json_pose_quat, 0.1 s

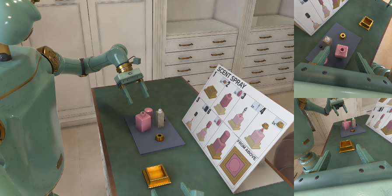R 518 -189 89, -25 95 -21, 97 25 0, 76. L 432 241 145, 41 -52 -75, -79 -61 -1, 76. Base. Camera 448 -647 639, 2 87 -49, 100 -2 -1
{"right": {"position": [0.518, -0.189, 0.089], "rotation": [0.497, -0.475, -0.616, -0.385], "gripper": 0.076}, "left": {"position": [0.432, 0.241, 0.145], "rotation": [0.154, 0.839, -0.411, 0.322], "gripper": 0.076}, "base": [0.000, 0.000, 0.000]}

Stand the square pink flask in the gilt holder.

{"left": {"position": [0.436, 0.230, 0.125], "rotation": [0.154, 0.841, -0.420, 0.304]}}
